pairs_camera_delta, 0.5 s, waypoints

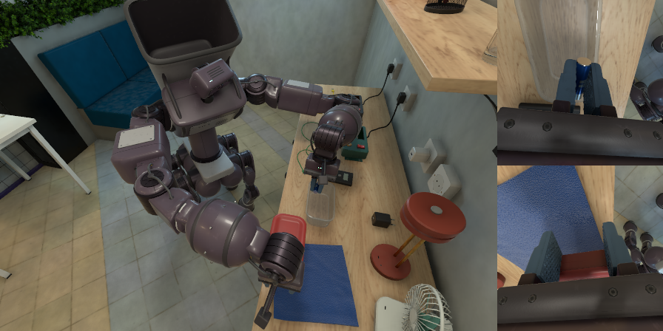R 78 288 561, 8 66 74, -96 -15 24, 49. L 223 68 735, -3 84 54, -89 -27 36, 13. Camera 683, -6 -71 -70

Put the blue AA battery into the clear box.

R: position x=+0 y=+0 z=+0 rotation rx=+0.1 ry=+0.0 rz=+0.0 grip=-5 | L: position x=+21 y=+0 z=+0 rotation rx=-2.1 ry=-7.8 rz=-5.9 grip=-4
